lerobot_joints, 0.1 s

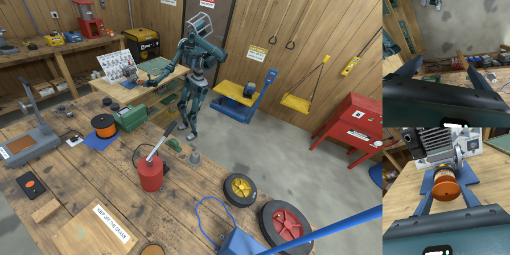R joints 47 -16 -26 33 -60 -94 -80, 607 -185 940, 32 -88 -34, -94 -34 1, 67. L joints 151 56 -118 87 -59 115 -150, 390 357 1351, 0 0 -100, 0 100 0, 110. Torso joints 487. Base. Camera 1167 1413 1887, -47 -54 -69, -82 56 12
{"right_j1.pos": 47.1, "right_j2.pos": -15.9, "right_j3.pos": -26.2, "right_j4.pos": 33.0, "right_j5.pos": -60.1, "right_j6.pos": -94.5, "right_j7.pos": -79.7, "right_grip.pos": 61, "left_j1.pos": 150.9, "left_j2.pos": 56.1, "left_j3.pos": -118.4, "left_j4.pos": 87.5, "left_j5.pos": -58.8, "left_j6.pos": 115.0, "left_j7.pos": -149.8, "left_grip.pos": 100, "t1.pos": 487.4, "forward.pos": 0.0, "left.pos": 0.0, "turn_left.pos": 0.0}

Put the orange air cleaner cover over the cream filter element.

{"right_j1.pos": 46.7, "right_j2.pos": -15.3, "right_j3.pos": -26.2, "right_j4.pos": 33.9, "right_j5.pos": -60.0, "right_j6.pos": -94.3, "right_j7.pos": -80.2, "right_grip.pos": 52, "left_j1.pos": 150.9, "left_j2.pos": 56.1, "left_j3.pos": -118.4, "left_j4.pos": 87.5, "left_j5.pos": -58.8, "left_j6.pos": 115.0, "left_j7.pos": -149.8, "left_grip.pos": 100, "t1.pos": 487.4, "forward.pos": 0.0, "left.pos": 0.0, "turn_left.pos": 0.0}
